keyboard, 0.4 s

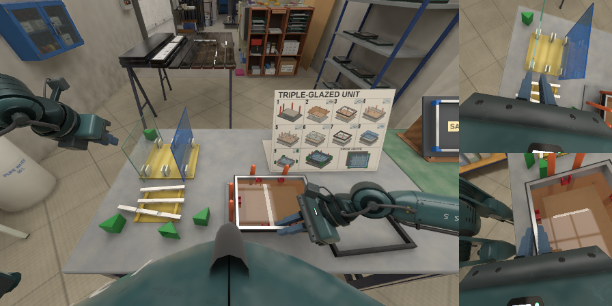R 140 454 171, -69 72 0, 0 1 100, 10. L -327 294 340, 1 84 55, 100 -1 0, 16. Base. Head 0 45. Camera 549, 0 71 71, 100 0 0

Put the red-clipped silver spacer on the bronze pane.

R> a1 f2 w1 x3
